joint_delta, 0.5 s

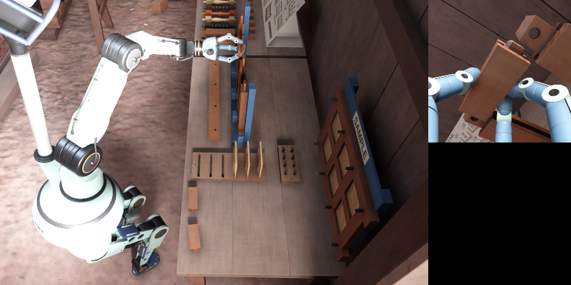R joints -18 32 87 66 -69 132, 698 8 294, 76 -65 1, 0 -2 -100, 24, tips 0 -32 146, 7 12 142, -8 12 142. Torso joints 164. Base. Camera -136 -850 1289, 37 46 -81, 77 -63 0

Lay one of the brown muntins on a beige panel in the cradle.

R508510488496508524485t500536481i500473490m502474490 B500500500
